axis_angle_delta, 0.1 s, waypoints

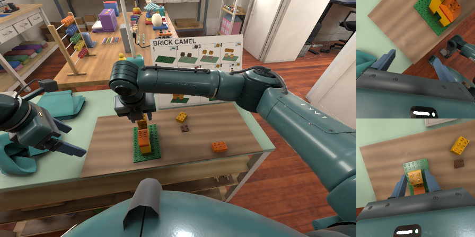R 487 52 832, 34 0 -94, 3 -100 1, 47. L 395 232 870, 20 -28 -94, -82 -57 0, 100. Base. Camera 109 -14 1206, 68 -12 -72, -17 -99 0

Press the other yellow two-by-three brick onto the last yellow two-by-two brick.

right position: 0.7 -2.1 4.3; rotation: 0.01 -0.01 -1.00 5.7
left position: 0.0 0.0 0.0; rotation: -0.86 -0.28 0.43 0.1
base: 0.1 0.1 0.0
